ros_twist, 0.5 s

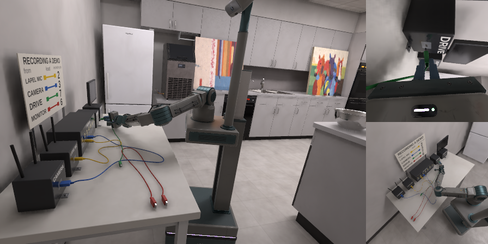R 739 -65 60, 85 -51 -14, 19 5 98, 10. Base. Camera 212 1207 470, -2 -96 -29, -100 -1 8

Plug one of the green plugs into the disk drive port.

twist: {linear: {x: 0.010, y: -0.002, z: 0.000}, angular: {x: 0.00, y: 0.00, z: 0.00}}
gripper: {position: 0.000}
cmd_vel: {linear: {x: 0.000, y: 0.000}, angular: {z: 0.000}}
